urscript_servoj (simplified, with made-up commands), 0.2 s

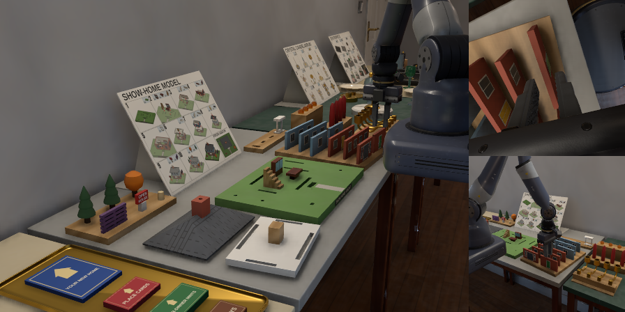R joints 54 42 111 1 28 -139, 263 -280 102, 0 1 -100, -99 10 0, 23. Torso joints 591. Base. Camera -65 1354 509, 44 -84 -30, -89 -46 -1
servoj([0.9463, 0.7251, 1.9380, 0.0151, 0.4862, -2.4270])
rq_move(202)
set_torso([0.591])
set_base([0.000, 0.000, 0.0000])

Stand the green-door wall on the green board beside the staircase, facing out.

servoj([0.9432, 0.7322, 1.9368, 0.0066, 0.4760, -2.4144])
set_base([0.000, 0.000, -0.0002])
